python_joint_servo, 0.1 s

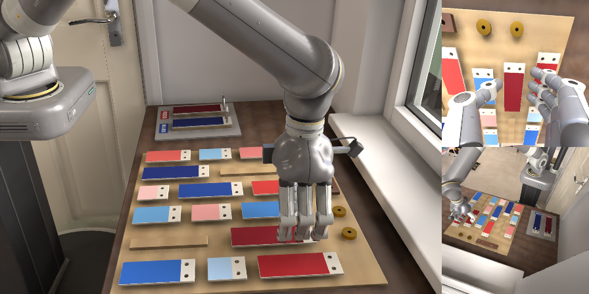R joints 39 49 20 77 -38 68 52, 650 -294 63, -1 -1 -100, 9 -100 1, 51, tips 0 -38 176, 30 37 178, 0 36 178, -30 37 178. Torso joints 652. Camera 549 -877 548, -5 86 -50, 100 4 -2
arm.servo_j([0.675, 0.863, 0.355, 1.335, -0.659, 1.180, 0.909])
arm.gripper.move(0.051)
arm.move_thumb(0.000, -0.038, 0.176)
arm.move_index(0.030, 0.037, 0.178)
arm.move_middle(0.000, 0.036, 0.178)
arm.move_ring(-0.030, 0.037, 0.178)
torso.move(0.652)

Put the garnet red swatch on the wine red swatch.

arm.servo_j([0.672, 0.873, 0.350, 1.351, -0.654, 1.141, 0.930])
arm.gripper.move(0.052)
arm.move_thumb(0.000, -0.039, 0.176)
arm.move_middle(0.000, 0.037, 0.178)
arm.move_ring(-0.030, 0.036, 0.178)
